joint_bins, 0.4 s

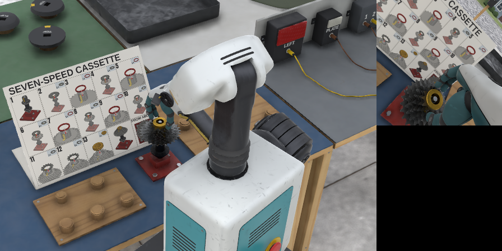R joints 17 23 108 18 -87 9, 506 -341 166, 1 -1 -100, 100 -6 1, 49, tips 15 14 125, 23 78 125, 6 78 126, -10 40 66, -21 39 59. Torso joints 430. Base. Camera -472 590 1296, 52 -56 -65, -71 -70 3

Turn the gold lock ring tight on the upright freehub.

128 131 128 135 129 123 131 128 128 128 128 128 128 128 128 128 128 128 128 128 128 128 128 128 128 128
